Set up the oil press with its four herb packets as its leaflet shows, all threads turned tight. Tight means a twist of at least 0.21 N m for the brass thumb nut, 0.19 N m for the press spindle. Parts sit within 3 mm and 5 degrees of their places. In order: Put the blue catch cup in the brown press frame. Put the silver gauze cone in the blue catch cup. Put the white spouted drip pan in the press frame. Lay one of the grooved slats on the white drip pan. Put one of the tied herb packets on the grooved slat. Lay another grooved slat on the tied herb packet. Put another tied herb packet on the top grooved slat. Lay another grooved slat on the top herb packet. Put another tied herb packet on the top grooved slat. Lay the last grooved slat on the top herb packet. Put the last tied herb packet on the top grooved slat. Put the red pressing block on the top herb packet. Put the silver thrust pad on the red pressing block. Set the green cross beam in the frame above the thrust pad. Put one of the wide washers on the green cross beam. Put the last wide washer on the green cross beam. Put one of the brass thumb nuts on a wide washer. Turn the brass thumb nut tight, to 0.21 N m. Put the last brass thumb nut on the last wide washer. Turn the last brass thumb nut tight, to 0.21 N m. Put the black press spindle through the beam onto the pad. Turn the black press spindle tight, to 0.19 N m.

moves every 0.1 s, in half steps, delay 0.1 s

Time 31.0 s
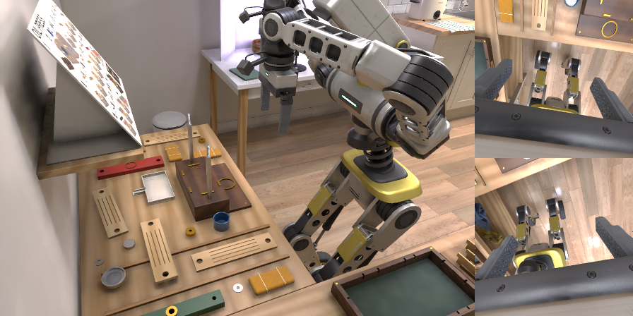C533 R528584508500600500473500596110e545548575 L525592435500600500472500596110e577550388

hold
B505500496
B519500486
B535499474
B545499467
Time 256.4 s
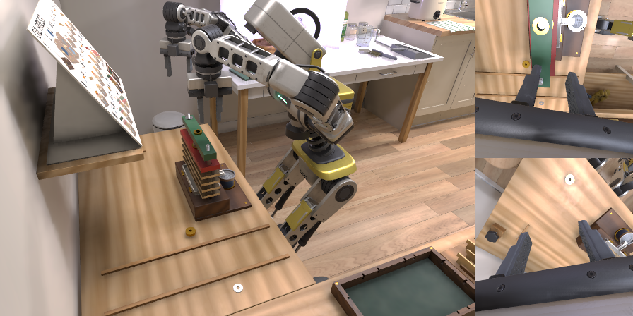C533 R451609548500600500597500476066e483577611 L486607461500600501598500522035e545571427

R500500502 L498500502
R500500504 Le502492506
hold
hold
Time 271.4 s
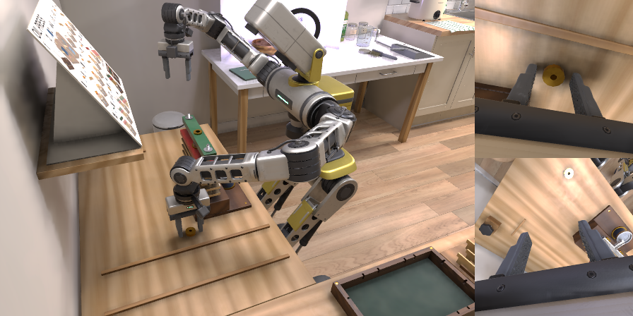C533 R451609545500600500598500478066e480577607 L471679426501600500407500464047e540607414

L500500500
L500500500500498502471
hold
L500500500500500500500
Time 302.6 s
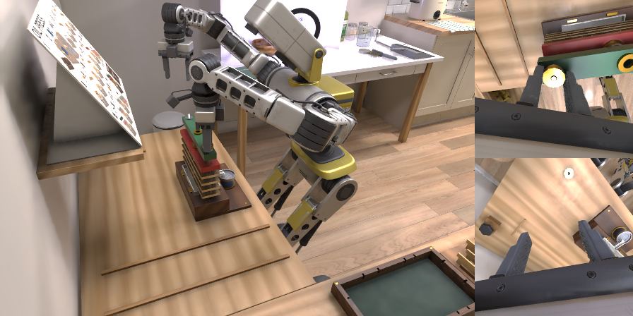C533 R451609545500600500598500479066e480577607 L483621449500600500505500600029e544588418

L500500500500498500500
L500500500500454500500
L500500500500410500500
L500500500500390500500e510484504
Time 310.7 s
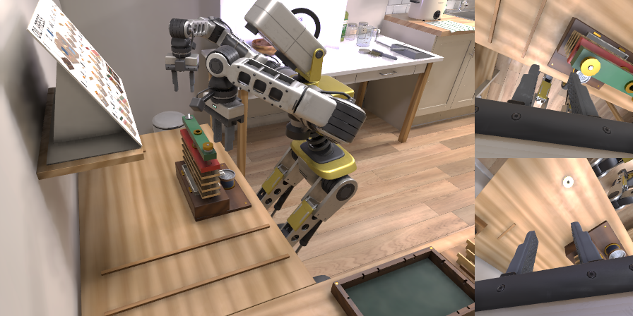C533 R456625547500600500600500495047e479585615 L496614438500600500440500580041e561583413

R520562511500482500500 L537530465500486500500
R516544508500486500500 L551544453500476500500
R516544506500486500500 L555554451500466500500
R518556508500484500500e502518514 L547558457500462500500e560538480
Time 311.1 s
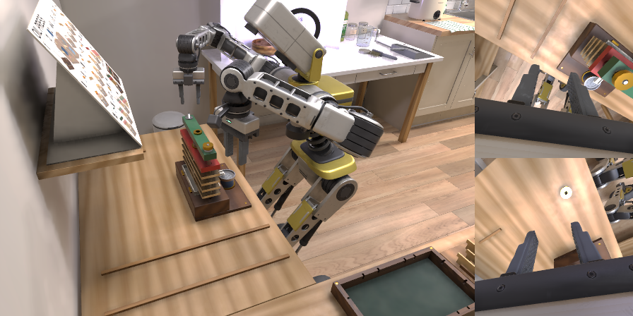C533 R461637550499600500600501508047e479591620 L506622430500600500429500571041e572591408

R520568511500480498500e502524518 L533546471500468500500
R522572511500478500500e502526518 L523532479500474500500
R518560510500482500500 L523538479500470500500
R514542506500486500500 L531548473500464498500
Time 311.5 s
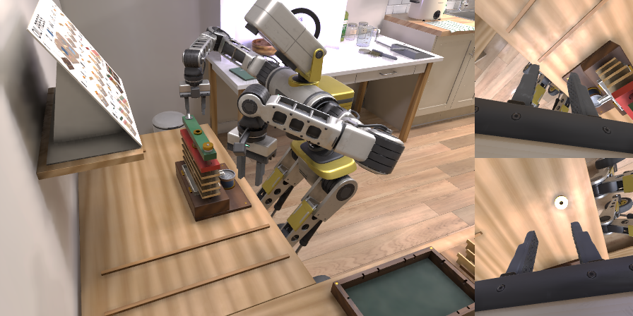C533 R465652552500600500597500523047e479596623 L512631423500600500415500552041e581597405

R516544506500484500500 L531546473500466498500
R516556508500484500500 L522536481500472500500
R512556508500488500500 L512520492500484500500
R508544506500492500500
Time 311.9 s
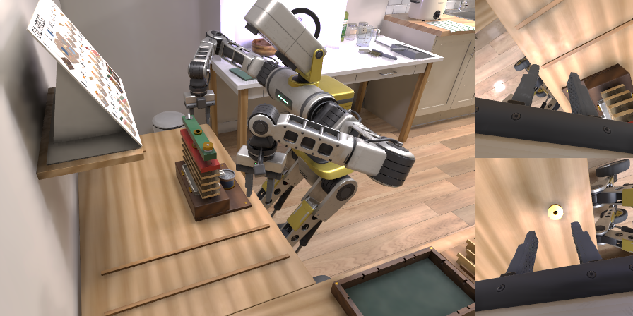C533 R468662553500600500594500534047e479601625 L518640419500600500405500531041e587603405

R504524502
hold
hold
R500500500
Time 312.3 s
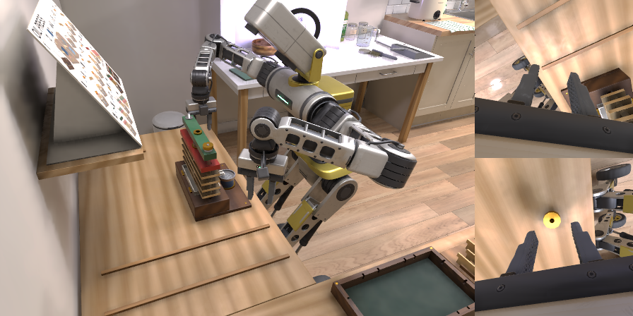C533 R469667554500600500593500536047e479602625 L518641419500600500405500531041e587603405

R498504500
R498518498
R496534498
R496546498
R498548498
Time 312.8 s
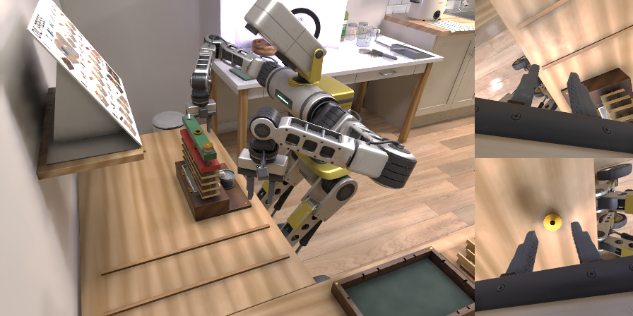C533 R468672553500600500593500536047e477604624 L518640419500600500405500531041e587603405

R500540500e494506492
R500526500
R500512500 L500500498
R500504500
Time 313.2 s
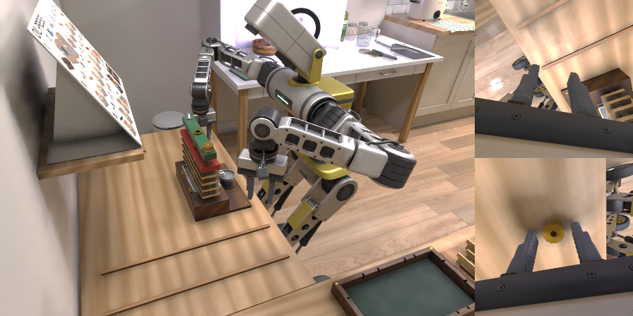C533 R468679553500600500593500536047e476606623 L518640419500600500405500531041e587603405

hold
R500500500500498500471
hold
hold
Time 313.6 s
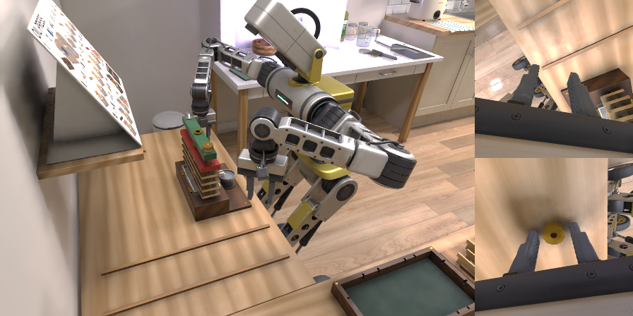C533 R468680553500600500593500537029e476606623 L518640418500600500405500531041e587603405

hold
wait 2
R500482496
R500462490
R499438476
